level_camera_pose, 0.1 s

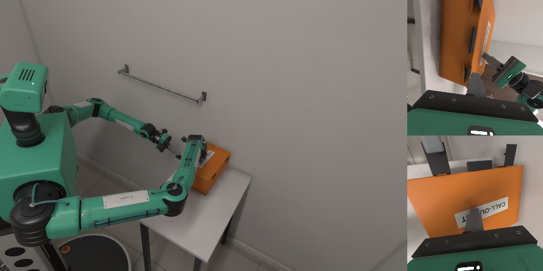R 78 924 973, 20 91 37, 43 -42 80, 0. L -53 911 999, 85 38 -37, 32 -93 -20, 0. Base. Camera 1063, 6 61 79, 99 -10 0
R519731493520591537543458580000 L487728500585538463532407480000 B500500500

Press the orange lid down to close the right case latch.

R519733493520591537543458580004 L487728500585538463532407480001
